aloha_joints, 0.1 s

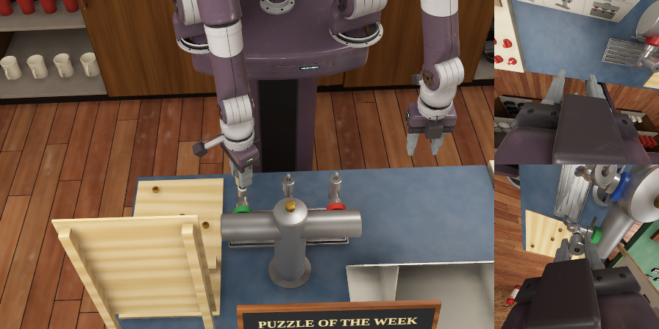R joints -16 27 27 108 0 18 -104, 384 -98 274, -1 0 -100, 87 50 -1, 29. L joints 23 14 32 110 -1 24 -23, 352 316 317, -1 0 -100, -1 -100 0, 44. Torso joints 845. Base. Camera 1235 -33 1326, -64 -4 -76, 0 100 -5
[0.406, 0.252, 0.559, 1.922, -0.010, 0.413, -0.408, 0.47, -0.273, 0.465, 0.479, 1.885, -0.008, 0.318, -1.816, 0.31, 0.845, 0.000, 0.000, 0.000]

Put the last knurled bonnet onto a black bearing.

[0.406, 0.252, 0.559, 1.922, -0.011, 0.413, -0.408, 0.47, -0.272, 0.480, 0.485, 1.876, -0.009, 0.304, -1.816, 0.00, 0.845, 0.000, 0.000, 0.000]
